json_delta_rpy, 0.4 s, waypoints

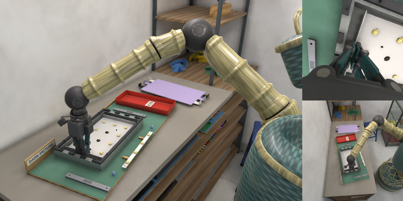R 780 130 46, 0 1 -100, 21 -98 -1, 1. Camera 29 712 741, 52 -72 -46, -80 -59 1

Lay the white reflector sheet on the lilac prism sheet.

{"arm": {"position": {"x": 10.0, "y": -50.5, "z": 139.4}, "grip": 0.00}}
